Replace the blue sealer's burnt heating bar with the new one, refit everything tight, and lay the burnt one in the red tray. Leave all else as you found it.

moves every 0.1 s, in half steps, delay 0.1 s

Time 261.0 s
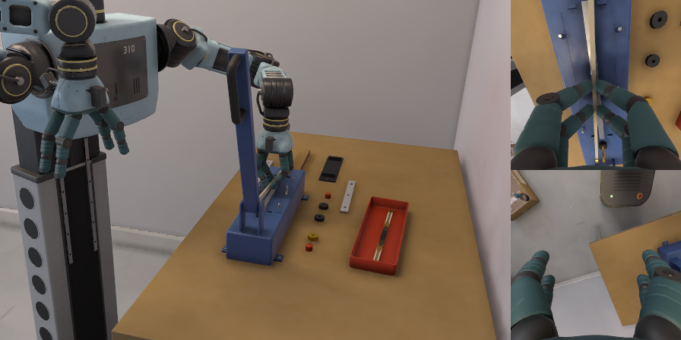C523 R432584463500600500557500583112t519434631i519566631m481566631r481434631e356526452 L514634559500600500593500463000t519506631i519490631m481491631r481507631e505584635

L499458502
L499458502
L499470502
hold
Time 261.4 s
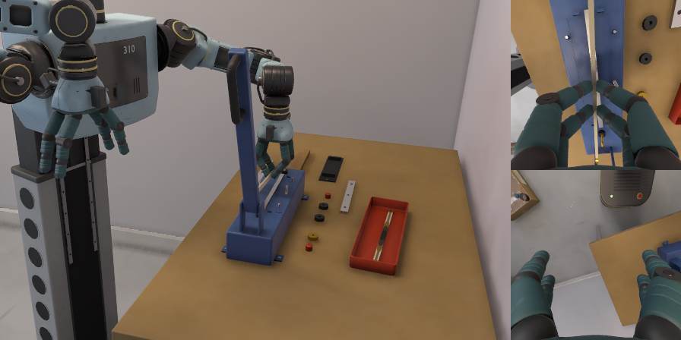C523 R432584463500600500557500582112t519434631i519566631m481566631r481434631e356526452 L514627559500600499593500463000t519506631i519490631m481491631r481507631e505583635

hold
L500498500
hold
L500498503
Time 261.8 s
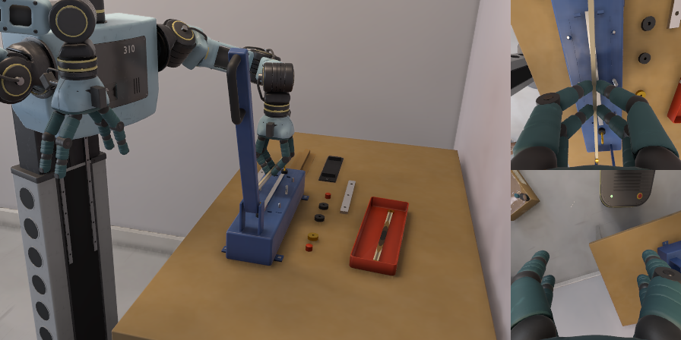C523 R432584463500600500557500582112t519434631i519566631m481566631r481434631e356526452 L514627559500600500593500463000t519506631i519490631m481491631r481507631e506582635

L512496521498498496500
L528496543497498490500
L548494570495496486500
L561492586495496484500
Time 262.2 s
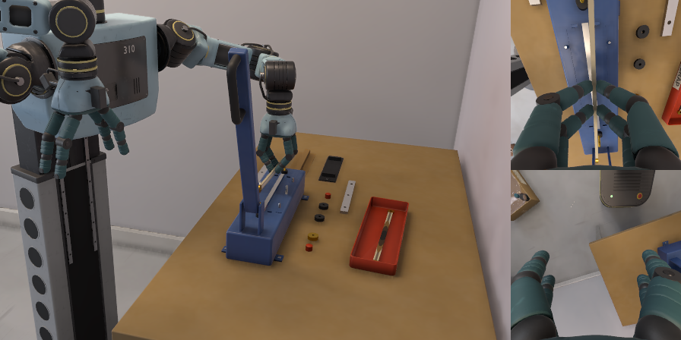C523 R432584463500600500557500582112t519434631i519566631m481566631r481434631e356526452 L517626563503600499593496464000t519506631i519490631m481491631r481507631e504580638

L570490598494494481500
L573490603494494481500
L572492605494494481500
L571496606494496481500
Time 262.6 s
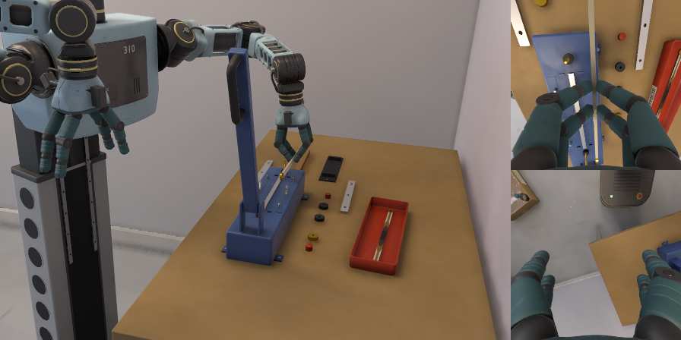C523 R432584463500600500557500582112t519434631i519566631m481566631r481434631e356526452 L530625580514599495594485468000t519506631i519490631m481491631r481507631e496566652

L567500608494496478500
L563506610494496478500
L559508613493496475500e439436522
L558512614493496475500
